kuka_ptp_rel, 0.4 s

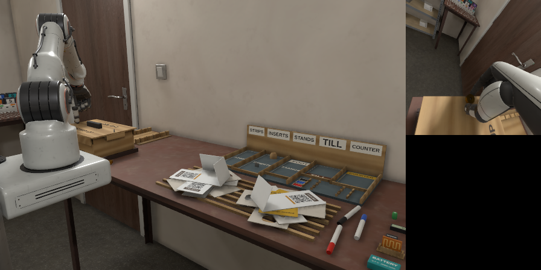R joints -55 46 72 1 29 -19, 492 670 148, 0 1 -100, 50 87 1, 14, tips 21 43 177, 22 92 178, 9 64 98, -14 59 87, -31 58 79. Torso joints 580. Base. Camera -315 -903 470, 73 63 -25, 65 -76 -2

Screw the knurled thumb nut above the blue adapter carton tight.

PTP_REL {A1 -0.01, A2 0.05, A3 -0.04, A4 -0.01, A5 -0.01, A6 0.03}
GRIP(2.2)
SET_thumb({thumb_x -17.2, thumb_y 9.8, thumb_z -0.1})
SET_index({index_x 17.8, index_y -9.4, index_z -0.1})
